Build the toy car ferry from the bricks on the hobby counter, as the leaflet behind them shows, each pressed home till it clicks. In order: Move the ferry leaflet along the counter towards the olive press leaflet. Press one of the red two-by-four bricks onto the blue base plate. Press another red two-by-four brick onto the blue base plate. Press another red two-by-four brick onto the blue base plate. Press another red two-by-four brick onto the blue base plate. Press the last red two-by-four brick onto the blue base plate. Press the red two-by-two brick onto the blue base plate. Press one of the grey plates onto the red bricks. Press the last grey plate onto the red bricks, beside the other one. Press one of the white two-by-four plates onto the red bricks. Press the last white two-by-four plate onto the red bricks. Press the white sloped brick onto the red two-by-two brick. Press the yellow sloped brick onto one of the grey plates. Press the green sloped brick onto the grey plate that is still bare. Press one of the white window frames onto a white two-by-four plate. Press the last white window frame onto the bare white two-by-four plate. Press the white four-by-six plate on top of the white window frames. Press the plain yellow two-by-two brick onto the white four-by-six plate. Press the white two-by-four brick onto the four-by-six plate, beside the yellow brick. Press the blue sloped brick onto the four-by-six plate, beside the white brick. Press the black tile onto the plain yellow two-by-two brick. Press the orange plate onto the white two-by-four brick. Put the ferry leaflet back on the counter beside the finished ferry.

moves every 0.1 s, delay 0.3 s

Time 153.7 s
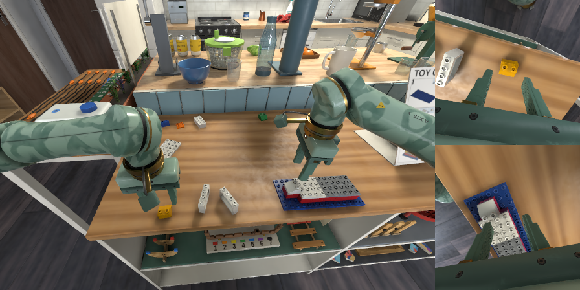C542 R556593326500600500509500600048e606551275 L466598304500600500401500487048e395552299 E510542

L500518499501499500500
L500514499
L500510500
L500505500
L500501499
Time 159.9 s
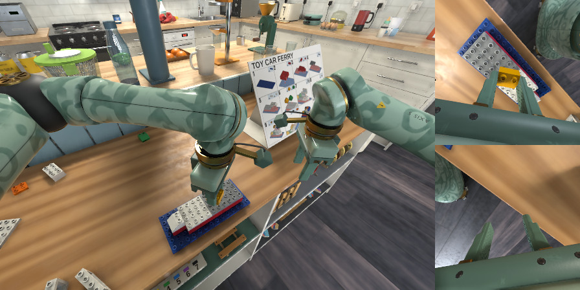C542 R556592325500600500509500600048e606551275 L500591306499600500468500405030e429534313 E510542

L508504516501466499500
L508504515501469500500
L507504513500472500500
L506506511500478499500
L505507510501484499500
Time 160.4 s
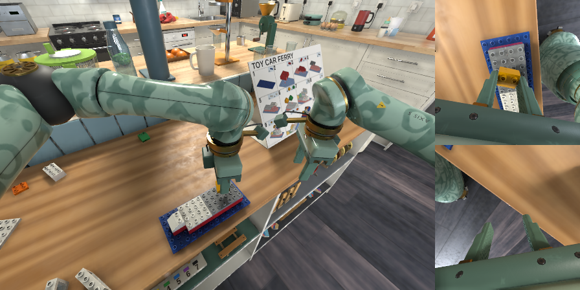C542 R556592325501600500509500600048e606551275 L504593315500600500528500404030e433530313 E510542

L503505505501492500500
hold
L500499499
hold
L500500499
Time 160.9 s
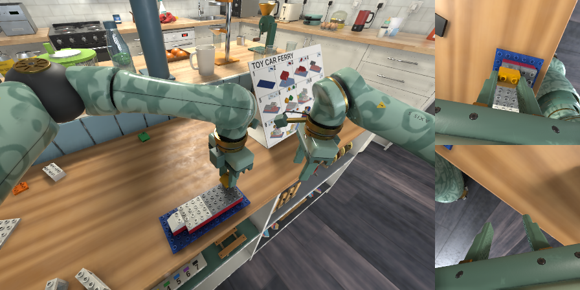C542 R556593325500600500509500600048e606551275 L507596320500600500555500417030e436530313 E510542

L501502498
L501505497
L500505498
L499504500
L499503499
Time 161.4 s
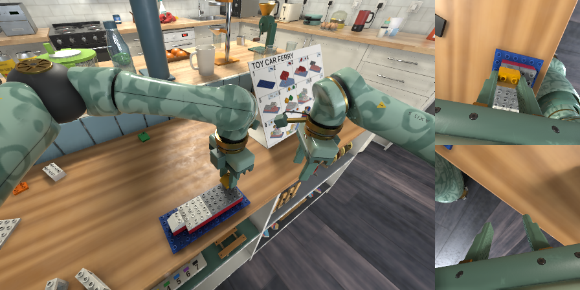C542 R556593325500600500509500600048e606551275 L507597319500600500555501416030e436531313 E510542

hold
L501500498
hold
L501500500
L501500501
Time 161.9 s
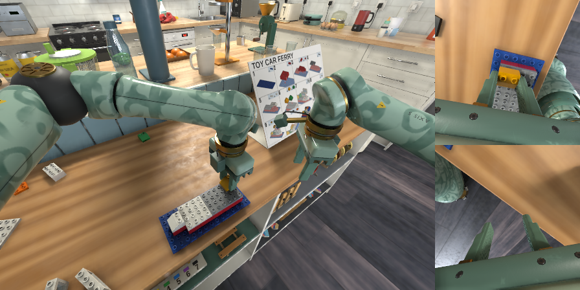C542 R556592325500600500509500600048e606551275 L507599319500600500555500416030e436532313 E510542

hold
L499500500
hold
L499500499
hold
